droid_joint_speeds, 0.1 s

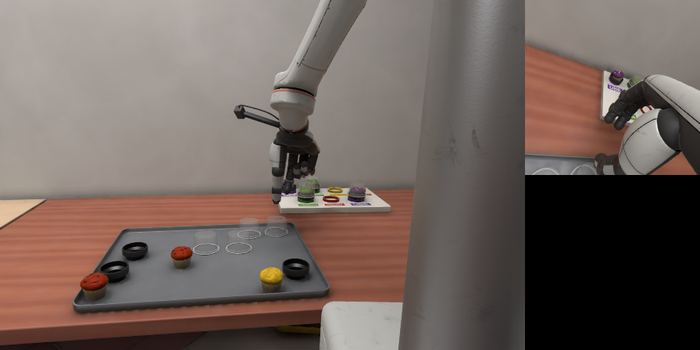R joints -24 22 111 -71 23 91, 675 225 899, 10 12 -99, 97 -22 8, 54, tips 21 29 177, 34 104 178, 9 104 178, -14 57 94, -30 55 85. Torso joints 491. Base. Camera -215 249 1143, 97 2 -22, 3 -100 0

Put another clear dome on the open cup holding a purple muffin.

[-0.20, -0.16, 0.44, -0.73, 0.03, 0.91, 0.61, 0.000, 0.000, 0.000, 0.000, 0.000, 0.000, 0.000, 0.000, 0.000, 0.000, 0.000, 0.000, 0.000, 0.000, 0.000, 0.000, 0.000, 0.000, 0.00]
